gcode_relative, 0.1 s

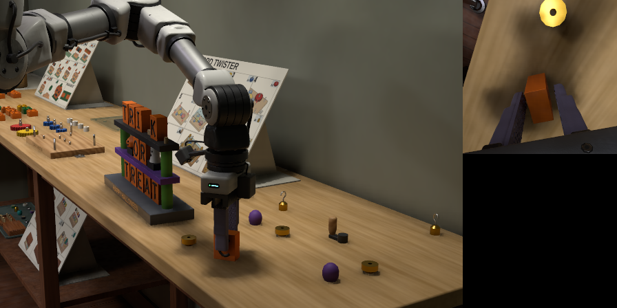R 568 -180 34, 0 0 -100, 78 62 0, 35. Base. Camera 16 -1101 434, 51 83 -23, 86 -52 0

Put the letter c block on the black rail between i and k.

G91 G1 X0.3 Y-0.3 Z0.0 A0.0 B0.0 C0.0 S0.0
